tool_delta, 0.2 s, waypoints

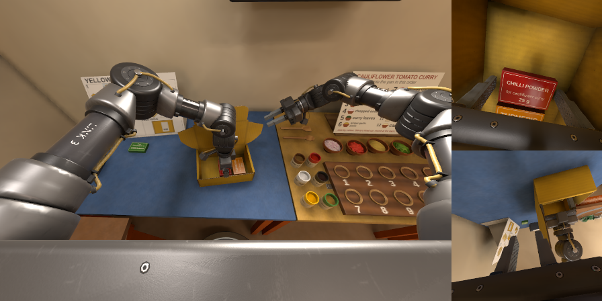R 186 456 484, -86 50 -11, 13 0 -99, 30. L -6 607 341, 0 100 0, -13 0 99, 100. Base. Head 0 54. Camera 626, 0 81 58, 100 0 0

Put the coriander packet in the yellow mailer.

R500500500 L500500496500500500500 B500500500
